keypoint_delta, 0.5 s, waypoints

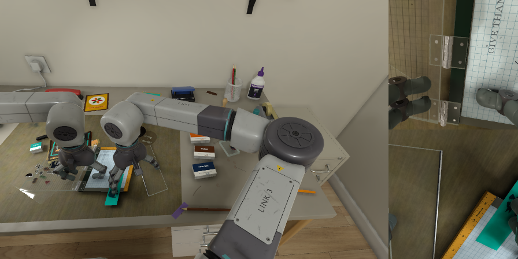R -156 551 347, -1 100 0, -83 -1 -56, 126, tips 0 -76 145, 12 74 147, -12 74 146. L -319 560 343, -14 99 -1, 99 14 6, 45, tips 0 32 130, 12 -30 131, -12 -30 131. Camera 574, 4 69 72, 100 -6 0

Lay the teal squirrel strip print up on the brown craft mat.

R500501499499500503501502500t500500500i500499501m500499501 L499501500506500501497500500t500500501i500499500m500499500
